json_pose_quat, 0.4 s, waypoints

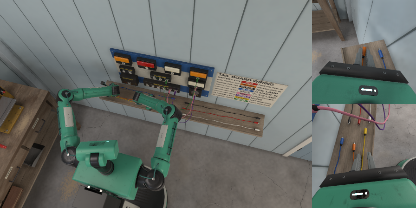R 654 -92 52, 16 -69 -71, -97 -23 0, 20. L 699 383 41, 28 66 -70, 92 -40 0, 11. Base. Camera -94 -419 1713, 41 19 -89, 28 -96 -8
{"right": {"position": [0.654, -0.092, 0.052], "rotation": [0.238, 0.726, -0.572, 0.299], "gripper": 0.020}, "left": {"position": [0.699, 0.383, 0.041], "rotation": [0.212, -0.770, -0.507, -0.324], "gripper": 0.011}, "base": [0.000, 0.000, 0.000]}

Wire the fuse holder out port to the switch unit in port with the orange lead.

{"right": {"position": [0.695, -0.095, 0.044], "rotation": [0.241, 0.711, -0.591, 0.296]}, "left": {"position": [0.694, 0.422, 0.041], "rotation": [0.221, -0.756, -0.529, -0.316], "gripper": 0.000}}
